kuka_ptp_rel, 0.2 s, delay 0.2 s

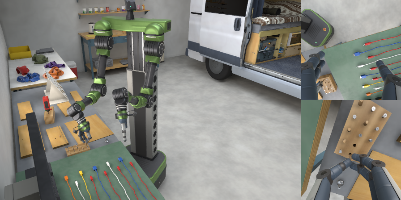R joints -11 19 76 39 -86 104, 581 -53 73, 0 0 -100, -5 -100 0, 0, tips 0 -6 144, 12 10 146, -12 3 145. L joints 0 16 109 -23 -92 -154, 576 273 238, -3 4 -100, 82 57 -1, 125, tips 0 72 145, 12 -70 147, -12 -71 146. Torso joints 661. Base. Camera 1589 999 1045, -79 -43 -43, -47 88 -1

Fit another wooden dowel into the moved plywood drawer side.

R: PTP_REL {A1 5.95, A2 -1.22, A3 2.80, A4 0.06, A5 -1.31, A6 0.81}
L: GRIP(125.2)
